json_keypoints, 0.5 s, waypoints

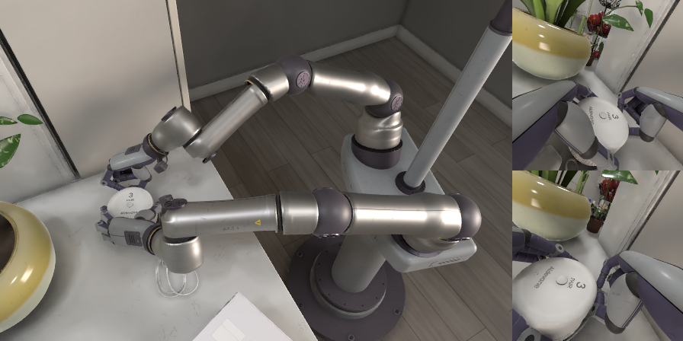R 782 -31 27, 20 22 -96, 94 -31 13, 0, tips 16 39 114, 24 60 114, 6 32 79, -11 28 71. L 767 35 45, 0 -82 -57, -100 -1 1, 106, tips 15 11 135, 28 -114 137, 5 -110 138, -17 -108 135. Camera 600 576 852, -15 -59 -79, -98 20 3
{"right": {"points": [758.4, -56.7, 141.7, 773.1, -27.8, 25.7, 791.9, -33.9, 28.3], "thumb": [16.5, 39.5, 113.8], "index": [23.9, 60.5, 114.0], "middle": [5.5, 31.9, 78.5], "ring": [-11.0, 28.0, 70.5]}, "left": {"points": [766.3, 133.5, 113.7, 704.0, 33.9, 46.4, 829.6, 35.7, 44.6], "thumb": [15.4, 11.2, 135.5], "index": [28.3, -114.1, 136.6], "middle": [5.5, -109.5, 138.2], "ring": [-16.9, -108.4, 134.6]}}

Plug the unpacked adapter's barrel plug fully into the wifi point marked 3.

{"right": {"points": [758.7, -56.8, 142.1, 772.8, -27.6, 26.1, 792.7, -33.9, 28.8], "thumb": [18.5, 45.5, 110.8], "index": [23.0, 54.7, 110.6], "middle": [5.5, 31.9, 78.8], "ring": [-10.9, 28.4, 70.8]}, "left": {"points": [766.9, 132.6, 112.9, 711.7, 33.2, 45.3, 822.8, 35.1, 43.2], "thumb": [16.7, -12.7, 139.8], "index": [27.5, -100.5, 140.2], "middle": [5.5, -100.4, 138.2], "ring": [-17.1, -105.5, 134.9]}}
